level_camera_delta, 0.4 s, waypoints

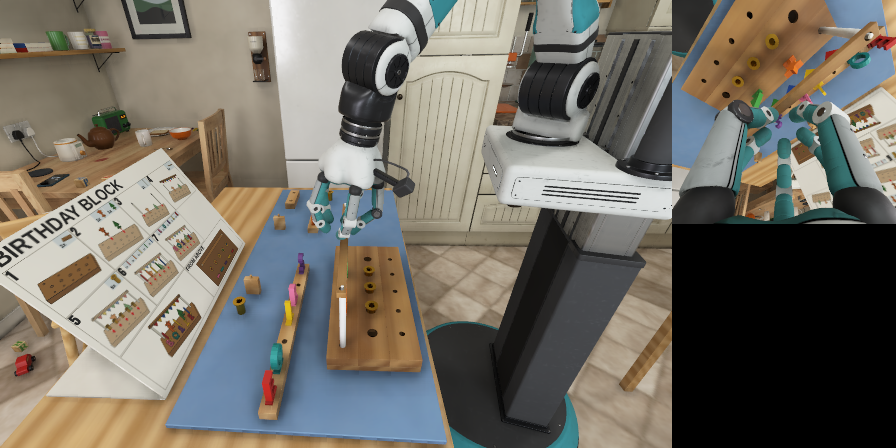R 0 277 472, -20 98 4, -96 -21 17, 32, tips 0 -24 146, 23 -8 146, 15 19 146, -14 20 147, -23 -8 147. Base. Camera 473, -1 51 86, 100 2 0

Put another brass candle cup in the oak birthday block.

R372538469501515501501t500500500i500500500m500500500r500500499l500500500
